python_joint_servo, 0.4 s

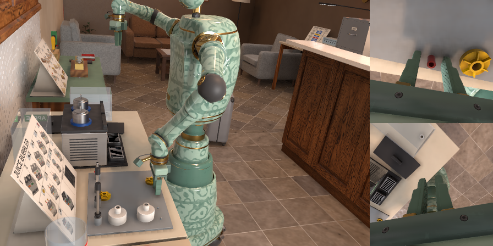R joints 122 80 -99 119 -123 129 -151, 359 -383 431, 0 0 -100, -57 -82 0, 14. L joints 67 73 -121 104 69 -44 60, 272 425 23, 0 0 -100, 0 -100 0, 34. Torso joints 375. Base. Camera 528 1486 762, -28 -88 -38, -96 26 10
right.servo_j([2.134, 1.395, -1.730, 2.085, -2.150, 2.251, -2.629])
right.gripper.move(0.014)
left.servo_j([1.161, 1.283, -2.105, 1.810, 1.202, -0.771, 1.052])
left.gripper.move(0.034)
torso.move(0.375)
base.move(0.000, 0.000, 0.000)

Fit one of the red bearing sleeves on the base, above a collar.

left.servo_j([1.166, 1.279, -2.105, 1.808, 1.220, -0.783, 1.046])
left.gripper.move(0.000)
